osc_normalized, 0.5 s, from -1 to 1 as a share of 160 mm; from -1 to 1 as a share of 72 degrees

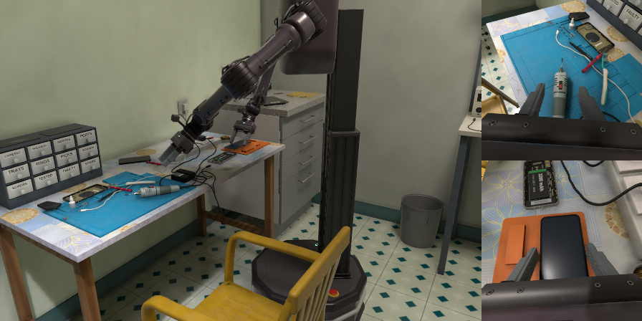R 312 -434 26, 40 58 -71, 82 -57 0, 75. L 579 155 136, 70 30 -65, 38 -92 -1, 52. Base. Camera 273 1504 603, 1 -94 -33, -100 -1 -2

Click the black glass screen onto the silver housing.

[0.009, 0.007, 0.075, 0.002, 0.002, 0.000, -0.21, 0.000, 0.000, 0.000, 0.000, 0.000, 0.000, 0.05, 0.000, 0.000, 0.000]
